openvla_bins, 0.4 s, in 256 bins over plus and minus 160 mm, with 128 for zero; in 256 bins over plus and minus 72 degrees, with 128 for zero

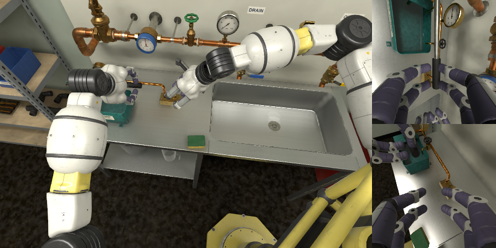R -49 -148 955, -50 18 85, 52 -73 45, 44, tips 29 -35 235, 29 35 235, -29 35 235, -29 -34 235. L -272 -180 929, 8 -16 98, 8 -98 -16, 18, tips 29 22 235, 29 -21 235, -29 -21 235, -29 25 235. Camera 965, 1 -53 -85

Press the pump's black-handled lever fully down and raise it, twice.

128 128 128 128 128 128 56 128 128 128 128 128 128 128 128 128 128 128 128 128 147 157 130 117 135 22 128 128 128 128 128 128 128 128 128 128 127 127
